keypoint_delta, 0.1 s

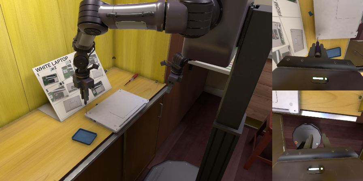R 231 659 1065, -16 99 6, 38 0 92, 32. L -230 615 882, 0 100 0, 76 0 -65, 15. Base. Camera 1501, 3 54 84, 100 -5 0

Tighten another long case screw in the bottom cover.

R500500500 L500500500493499516509499482 B500500500
